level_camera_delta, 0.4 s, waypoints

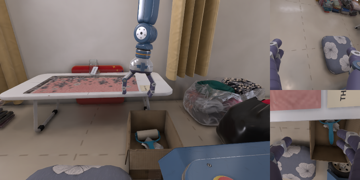R 13 231 575, -12 99 -1, 99 12 7, 92, tips 0 -57 146, 12 52 146, -12 53 147. L -115 85 -190, -69 64 34, 21 -27 94, 126, tips 0 75 145, 12 -74 147, -12 -74 147. Camera 504, 0 36 93, 100 0 0

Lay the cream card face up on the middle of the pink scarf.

R530475564496499488474t500512499i500486492m500485492 L500500500
